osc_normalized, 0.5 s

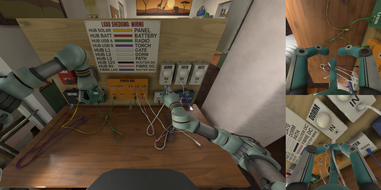R 634 -155 272, 100 8 4, 5 -17 -98, 1, tips 0 -10 144, 6 3 144, -7 4 144. L 533 277 268, 0 0 -100, 86 50 0, 25, tips 0 21 133, 18 -10 133, -18 -10 132. Base. Head 0 36. Camera 114 0 609, 81 0 -59, 0 -100 0

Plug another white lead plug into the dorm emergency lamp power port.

[0.120, -0.017, 0.003, 0.004, -0.002, -0.005, 1.00, 0.000, 0.000, 0.000, 0.000, 0.000, 0.000, 0.000, 0.000, 0.000, 0.000, 0.000, 0.000, 0.000, 0.000, 0.000, 0.65, 0.000, 0.000, 0.000, 0.000, 0.000, 0.000, 0.000, 0.000, 0.000, 0.000, 0.000, 0.000, 0.000, 0.000]
